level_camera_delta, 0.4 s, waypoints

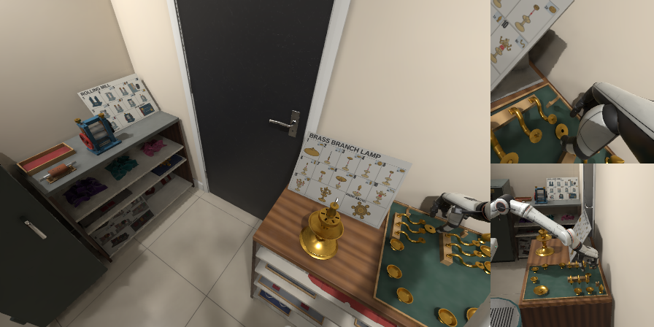R 771 745 485, 0 100 2, 28 -2 96, 29, tips 21 31 176, 22 102 178, 9 61 105, -14 58 93, -31 57 82. Base. Camera 1591, 0 67 75, 100 0 0

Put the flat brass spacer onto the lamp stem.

R499494499500500500502t500497501i499503500m500500500r500500500l501499502 B500500500
